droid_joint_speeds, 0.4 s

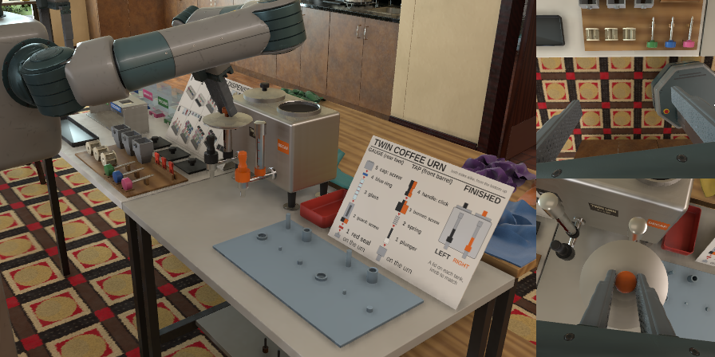R joints 106 37 -101 127 -105 82 -88, 577 -138 329, 42 0 -91, -2 -100 0, 29. L joints 126 80 -100 119 -72 109 -139, 420 473 431, 0 0 -100, 0 -100 0, 128. Torso joints 758. Base. Camera -402 -1267 790, 65 64 -41, 71 -71 1

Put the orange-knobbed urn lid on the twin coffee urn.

[-0.01, -0.12, 0.00, -0.79, 0.14, -0.13, -0.58, 1.00, 0.00, 0.00, 0.00, 0.00, 0.00, 0.01, 0.00, 0.00, -0.002, 0.000, 0.000, 0.000]
